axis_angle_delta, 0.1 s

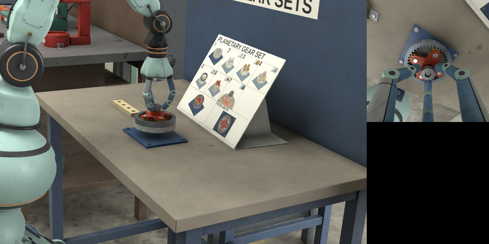R 353 -59 104, 1 -1 -100, 2 -100 1, 34, tips 0 -25 147, 22 12 147, -22 13 147. Base. Camera -443 -1565 619, 49 82 -32, 87 -50 5

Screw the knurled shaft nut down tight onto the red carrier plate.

position: 0.0 0.0 0.0; rotation: 0.00 0.00 1.00 27.4; gripper: 3.5; thumb: 0.0 0.0 0.0; index: -0.1 0.0 0.0; middle: 0.0 0.0 0.0
base: 0.0 0.0 0.0
